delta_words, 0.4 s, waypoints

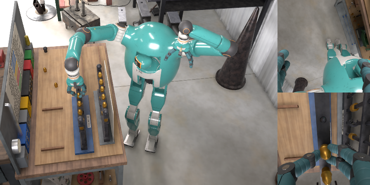R -266 1308 1174, 5 100 3, 98 -6 18, 8, tips 0 -12 144, 12 15 146, -12 11 145. L 294 1170 1332, 0 100 0, -96 0 28, 126, tips 0 75 145, 12 -74 147, -12 -74 147. Base. Camera 2446, 4 73 68, 100 -6 0

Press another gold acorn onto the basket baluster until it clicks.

R down 7 close 8t500533479i500467482m500477488 L right 0 B500500500
